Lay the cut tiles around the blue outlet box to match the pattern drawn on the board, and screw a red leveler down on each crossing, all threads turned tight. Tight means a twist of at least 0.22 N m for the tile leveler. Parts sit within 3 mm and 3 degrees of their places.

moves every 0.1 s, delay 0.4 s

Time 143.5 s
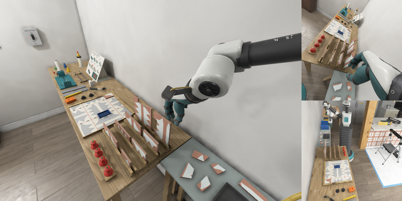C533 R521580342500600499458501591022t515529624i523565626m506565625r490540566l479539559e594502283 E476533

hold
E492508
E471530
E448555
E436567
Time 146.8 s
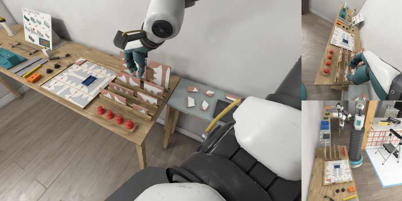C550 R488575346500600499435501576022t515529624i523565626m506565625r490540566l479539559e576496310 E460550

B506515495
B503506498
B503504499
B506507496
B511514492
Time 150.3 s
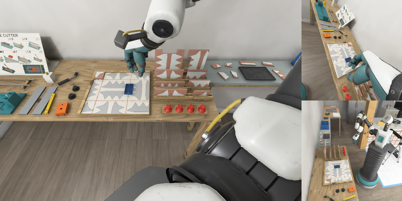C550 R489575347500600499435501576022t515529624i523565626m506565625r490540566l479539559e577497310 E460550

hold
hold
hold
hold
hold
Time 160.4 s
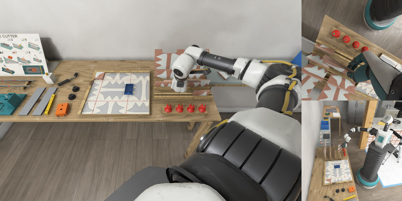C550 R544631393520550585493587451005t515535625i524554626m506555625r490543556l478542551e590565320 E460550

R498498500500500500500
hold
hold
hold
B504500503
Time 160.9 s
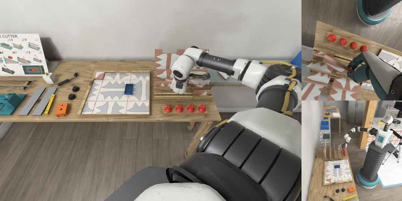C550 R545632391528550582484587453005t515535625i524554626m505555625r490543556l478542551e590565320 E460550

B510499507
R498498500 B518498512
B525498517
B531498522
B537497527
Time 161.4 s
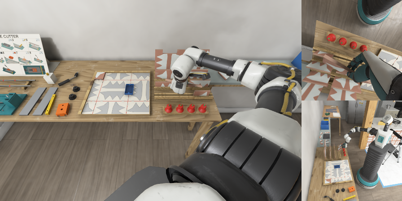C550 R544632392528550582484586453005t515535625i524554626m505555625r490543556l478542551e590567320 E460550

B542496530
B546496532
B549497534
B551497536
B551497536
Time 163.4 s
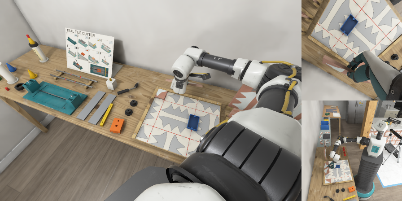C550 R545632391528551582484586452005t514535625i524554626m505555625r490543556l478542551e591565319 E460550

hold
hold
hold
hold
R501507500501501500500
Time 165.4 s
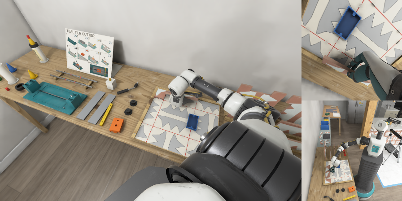C550 R546658390533550580482587453005t514535625i524554626m505556625r490543556l478542551e584593312 E460550

R502505505501497500500
R502507504
R500506500
R498505497
R497505495
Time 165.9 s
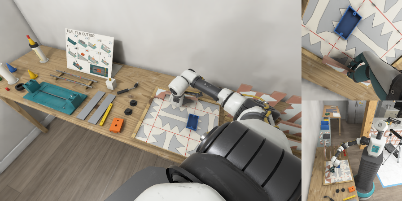C550 R546659391532550580482586453005t514535625i524554626m505556625r490543556l478542551e584593312 E460550

R497506495
R498507495499499500500t504517494i498490496m500495498
R499504498494499502500t501506499i499496499m500498500
R500501500490500503500t499498500i500501500m500501500
R500499502487500504500t499496500i499502499m500503499
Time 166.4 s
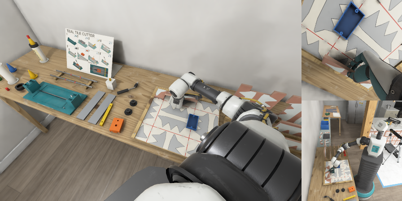C550 R546663391531550581483587453005t515535625i524555626m505556625r490543556l478542551e583595311 E460550

R500500502486500505500t500494500i500506500m500504499
R500500502486500505500t500492500i499511500m500508499r500498503l500499504
R501500501486500505500t500496500i500509499m500508500r500498506l500499503
R501500501485500506500t500499500i499505498r500500505l501498505
R501500502485500506500i499501498m501502499r500500503l500500503
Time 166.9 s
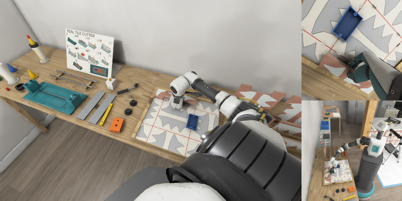C550 R546666391527562573480578441011t514533625i524558626m506559625r490543556l478542551e581597312 E460550

R500500502486500506500i499499498m501500499r500500502l500500503
R500500502486500506500t500499500i499500499m501501499r500500502l500500503
R500499500486500505500i500499499r500500502l501500502
R499498499487500504500t500497500i500501500m500502500r500500502
R499498497489500504500i500499500l501500501
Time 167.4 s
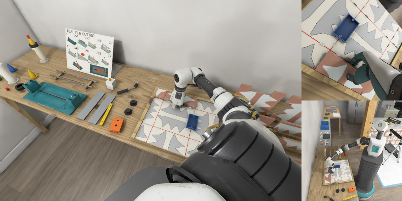C550 R546667391520581555473559424026t515528625i524569625m506569625r490541562l478540556e574598317 E460550

R499498497491500503500t500496500i500501500m500503500r500499501
R500498497493500502500m499502500r500499501l500499501
R499498496494500502500i500500501m499500501
Rm500498501
Rm500498500
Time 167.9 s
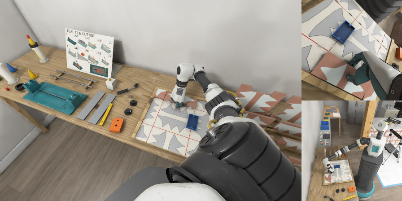C550 R546668391512593536469538413030t514526625i523571624m507571625r490541565l479540559e564597324 E460550

R500498500501500499500
R500497501503500499500
R500497502
R502498502
hold
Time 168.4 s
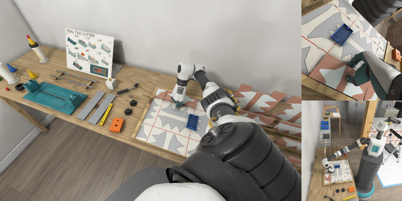C550 R546668390510595529468531411032t514523625i523570625m506571625r490540566l478539559e560596326 E460550

R500497499
R498493495501500499500m500499500
R497488491503500499500
R497481490505500498500
R497476491506500498500
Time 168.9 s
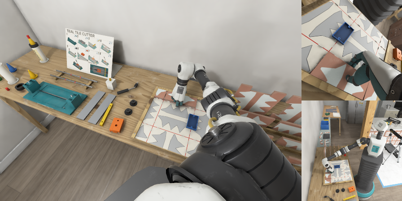C550 R546668391511594532468533411033t514523625i523571625m506571625r490540566l478539559e560596327 E460550

R497471493508500497500
R497469494508501497500
R498471495505500498500
R499477498
R499487499
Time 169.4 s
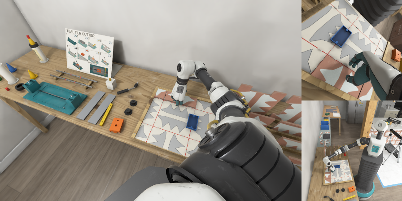C550 R545661388514591538469541414032t514523625i523570625m506570625r490540566l478539559e568596323 E460550

hold
R499498499
hold
R500498499
hold
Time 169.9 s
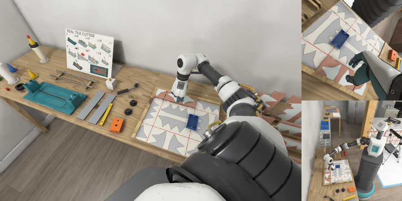C550 R545650387516588544470547417032t514523625i523570625m506570625r490540566l478539559e576590321 E460550

hold
R500498499
hold
R500498499
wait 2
B497501496
B487503484
B474506467
B461510450
B452513439
B446515432
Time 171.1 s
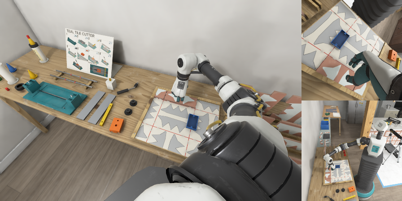C550 R545650387516589544470546416032t514523625i523570625m506570625r490540566l478539559e577590321 E460550

B446515432
B450514436
B458511446
B470508461
B483504477
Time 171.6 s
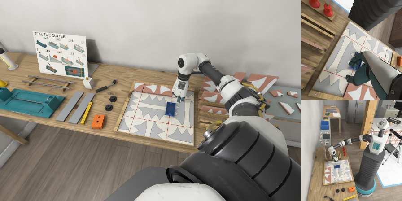C550 R545650386516589544470546417032t514523625i523570625m506570625r490540566l478539559e577589320 E460550

hold
hold
hold
hold
hold
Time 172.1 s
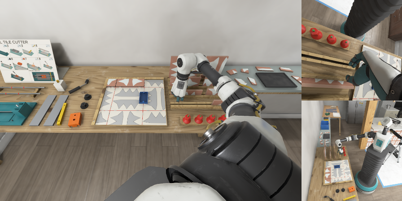C550 R544649389515588544470547417032t514523625i523570625m506570625r490540566l478539559e574591324 E460550

hold
hold
hold
hold
R501500505503491501500t501505500i500495500m500495500
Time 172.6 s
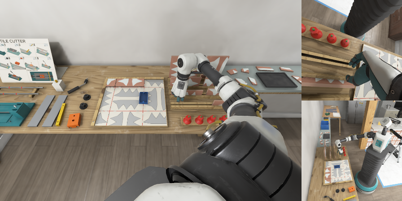C550 R545650387516589544470546416032t514523625i523570625m506570625r490540566l478539559e577590320 E460550

R504500509506481501500t501506499i500498500m500498500
R507500514509469501500t500504500i500496500m500496500
R507500517511462500500t501507498i500497499m500497499
R507500519512456499500t500499500i500499500m501500500
R506498519512453498500t500499500i500499500m500500501
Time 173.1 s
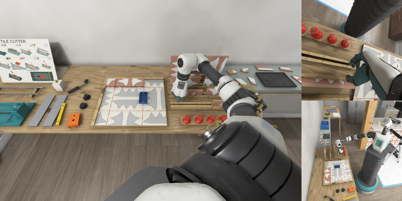C550 R545650388514588545473547416030t515524625i523569625m506569625r490540566l478539559e577590321 E460550

R505497517512452496500m500500501
R504496515512453494500
R503495512511453492500
R502494511511453490500
R502494509510453488500
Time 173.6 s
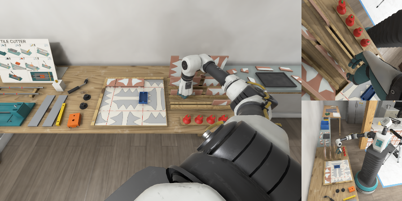C550 R547651398478578558527562427022t515529624i523566625m507566625r490540566l478539559e582586320 E460550

R502495507510453487500
R503495505509454486500
R504495503509455484500
R504495503509455482500
R504495502509455481500
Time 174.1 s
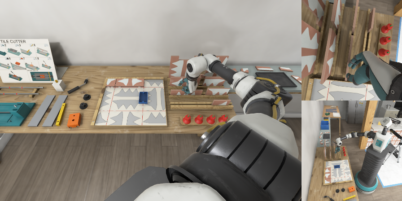C550 R548649404446574540575564484022t515529624i523565625m506565626r490540566l478539559e587580318 E460550

R505496501508456480500
R506495501508456479500
R506496501508457478500
R507496502508458477500
R507499502508460477500
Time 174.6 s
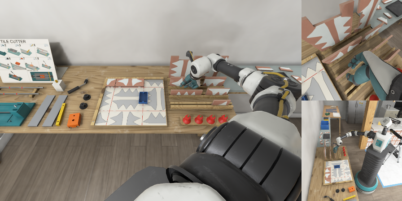C550 R550648405449585508574539555022t515529624i523565625m506565626r490540566l478539559e590573318 E460550

R508503503508463478500
R505512502506474484500
R503519500504486491500
R500514499
hold
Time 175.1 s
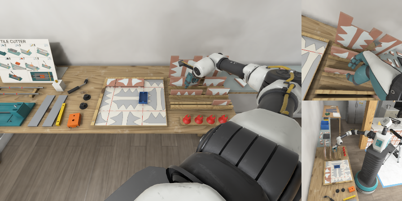C550 R555647406484599495523508597022t515529624i523565625m506565626r490540566l478539559e591568318 E460550

R498498499
R498498498
hold
R499502498
R499509498
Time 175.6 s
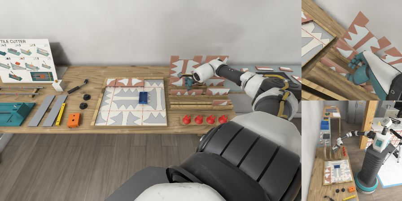C550 R557654407500600500499500600022t515529624i523565625m506565626r490540566l478539559e590575316 E460550

R499515498
R499515498
R499511498t500504500i500496500m500494499
R499506498
Rt500504500i500495500m500495500
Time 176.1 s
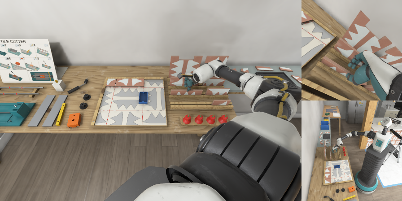C550 R557655407500600500499500600022t515529624i523565625m506565626r490540566l478539559e590577316 E460550

R499499499t500504500i500495500m500496500
Ri500495500m500496500
Rt500503500i500495500m500495500
Rt500499500i500495500m500501500
Rt500504499i500498499m500499499
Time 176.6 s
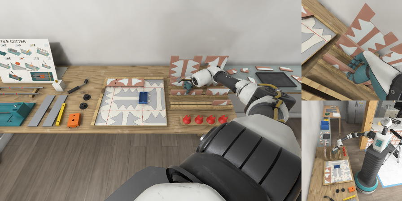C550 R557661407500600500499500600013t515532624i523561625m506560625r490540566l478539559e588582315 E460550

Rt501512496i499496498m500496497r500500498l501500498
Rt502519493i498493496m499492496r500500497
Rl501501497
Ri498491497m499492497r500500497
Rr500500497l501500498
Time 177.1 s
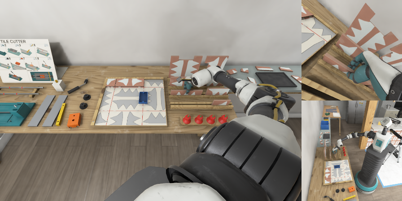C550 R557661407500600500499500600008t515533624i524556626m506557625r490540566l478539559e588582315 E460550

Rl500500498
Rm500492496r500500497l500500498
R498498498
Rr500501497l500501498
hold
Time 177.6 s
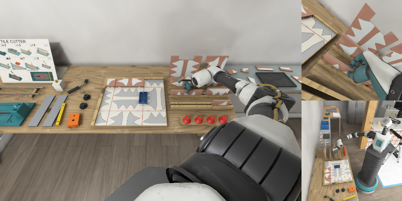C550 R557661407500600500499500600005t515536623i523556625m506556625r490540561l479540556e588582315 E460550

hold
R499487499r500501499l500501498
R499477499
R499467499499501500500
R499466497498504502500r500501499
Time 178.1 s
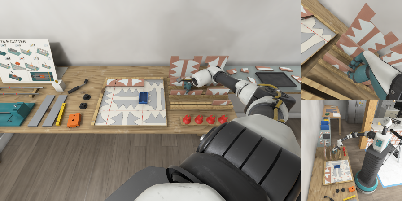C550 R557661406500600500499500600005t515536624i523556625m506556625r490541558l478541553e588582315 E460550

R500471497495512508500
R500481496491521513500
R500487496489527516500
R499488495489528517500
R499487495489529516500
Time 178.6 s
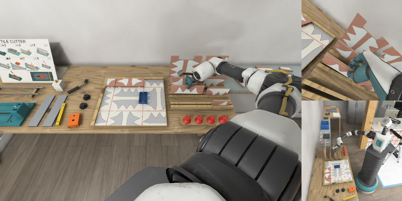C550 R557650406498600498503502600005t515536624i523556626m506556625r490542556l478542551e591571317 E460550

R498487494488528516500
R497485494487528516500
R497485494487528515500
R496483494487529515500
R495483494487528515500
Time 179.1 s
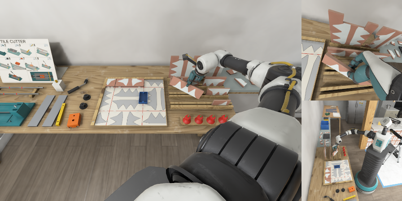C550 R556644404467594488543526586005t515536624i523556626m506556625r490542556l478542551e591565319 E460550

R496481494486528515500
R496480493485528515500
R495478492484527515500
R495478491483526514500
R495476491482526514500
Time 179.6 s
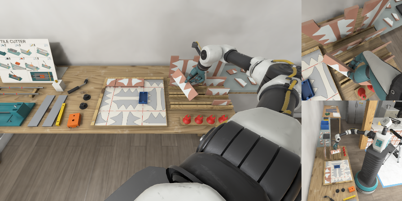C550 R553636402439578491566557548005t515536624i523556626m506556625r490542556l478542551e590565320 E460550

R495476491482525513500
R496478492484521511500
R496481493487516509500t501516495i499491496r499501500
R497488494492509505500
hold
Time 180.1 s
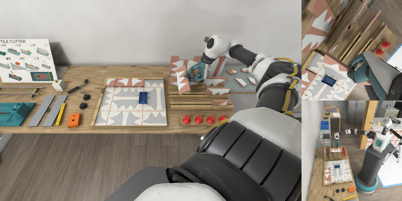C550 R550626400420560505560580496005t515536624i523556626m506556625r490542556l478542551e590564321 E460550

hold
hold
hold
hold
R500497496
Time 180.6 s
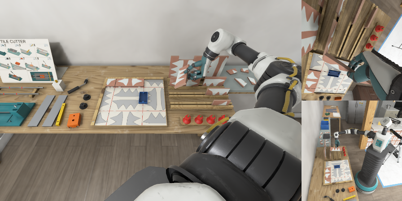C550 R548620399416554511549583473005t515536624i524556625m506556625r490543556l478542551e589564321 E460550

hold
hold
hold
hold
B505505506
R500498497 B513514517
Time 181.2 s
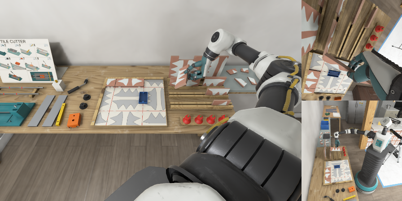C550 R548620398416554511549583473005t515536624i524556625m506556625r490543556l478542551e590563321 E460550

B523525530
B531534540
B538541548
B542545554
B543547557
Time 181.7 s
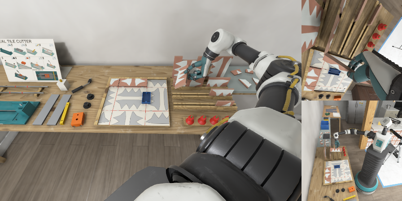C550 R547620399416553511549583473005t515536624i524556625m506556625r490543556l478542551e589563320 E460550

B541546556
R504497495 B538543552
B533536543
B526528534
R504498496 B517518523
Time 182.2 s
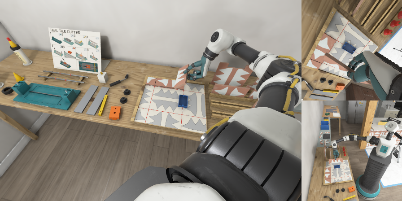C550 R548620398416554511550583473005t515536624i524556625m506556625r490543556l478542551e596563318 E460550

B508508511
hold
hold
hold
R495496496501500500500
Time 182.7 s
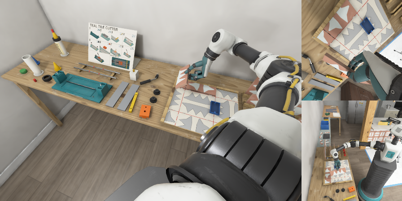C550 R550620398417554511550582473005t515536624i524556625m506556625r490543556l478542551e594563320 E460550

R494496497
hold
hold
hold
Rt502517493i498492497m499493497
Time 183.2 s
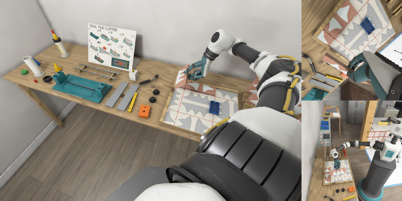C550 R548620398416553512549583474005t515536624i524556625m506556625r490543556l478542551e589563321 E460550

hold
R499498497
R499506498501501500500
R500517499503501501500
R501531500504502501500
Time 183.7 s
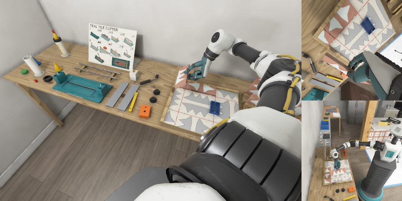C550 R549620399416553512549583474005t515536624i524556625m506556625r490543556l478542551e590562321 E460550

R502540500505503501500
R500546500506503501500
R499547498506503500500
R498547496506503500500
R497544495505503499500
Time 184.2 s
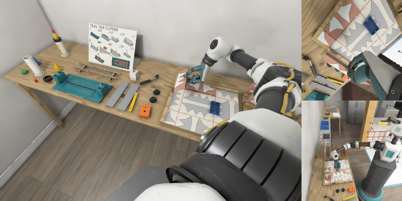C550 R549630399416552515548584476005t515536624i523556625m506556625r490543556l478542551e590567320 E460550

R497538494504502499500
R497528494504501499500
R498515496
R499504497
hold
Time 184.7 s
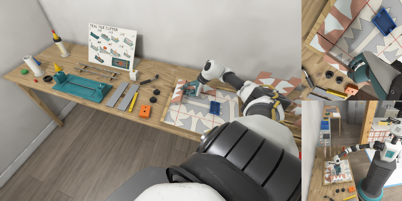C550 R548654399417550524547586481005t515536624i523556625m506556625r490543556l478542551e587583316 E460550

hold
Rt501516494
R499497499
hold
R498502501500502500500
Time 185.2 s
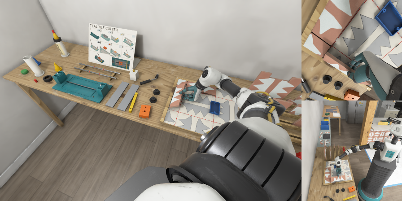C550 R548660398417550526547587483005t515536624i523556625m506556625r490543556l478542551e585589314 E460550

R496507502500503500500
R496508502
R498507500
R501506498
R502506498t500513495i499493497m500494497
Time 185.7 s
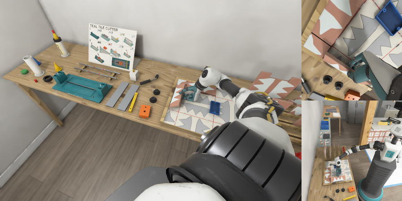C550 R548661399418550527547586483005t515536624i523556625m506556625r490543556l478542551e585589314 E460550

R501503498498500495500t500505499i500497499m500498499
R499501498496500490500t500499500i500501500m500501500
R497498500495500486500t500497500i500503500m500502500
R496498500495500485500t500495500i500505500m500504500
R496498501495500484500t500494500i500506499m500506499r500500503l500499501
